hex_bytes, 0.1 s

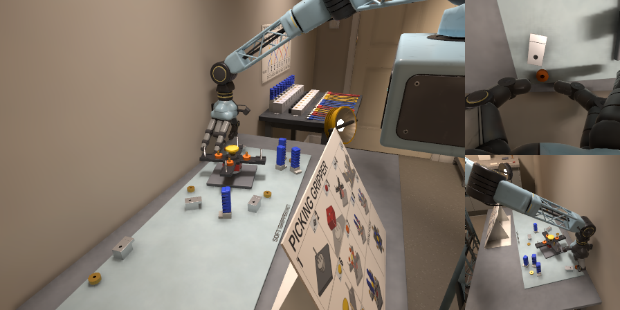R -39 455 1097, -1 100 0, -51 0 -86, 37, tips 0 -31 158, 30 125 157, 0 29 160, -30 125 157. Camera 505, -2 43 90, 100 4 0

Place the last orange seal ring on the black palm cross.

7F680387B800800800C16800800800800800800800800800800800800
